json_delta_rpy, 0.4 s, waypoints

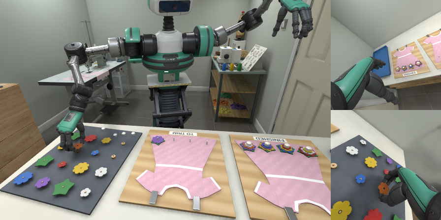R 504 -452 844, 3 -1 -100, 89 -45 3, 33, tips 15 23 124, 24 70 126, 6 70 125, -9 40 58, -21 39 53. L 447 396 1221, 0 0 -100, -100 0 0, 96, tips 15 12 123, 21 -106 124, 4 -106 125, -13 -107 122, -28 -104 102. Base. Camera 1083 -152 1264, -89 10 -45, 13 99 -3

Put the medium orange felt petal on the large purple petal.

{"right": {"position": {"x": -5.9, "y": 80.9, "z": 21.4}, "grip": 0.18, "thumb": {"thumb_x": 0.9, "thumb_y": 10.8, "thumb_z": -2.1}, "index": {"index_x": -1.0, "index_y": -6.6, "index_z": -1.2}, "middle": {"middle_x": 0.0, "middle_y": -5.5, "middle_z": -1.7}, "ring": {"ring_x": -1.0, "ring_y": 1.0, "ring_z": -1.0}, "little": {"little_x": 0.0, "little_y": 1.0, "little_z": -1.0}}, "left": {"position": {"x": -0.2, "y": 0.2, "z": 0.0}}}
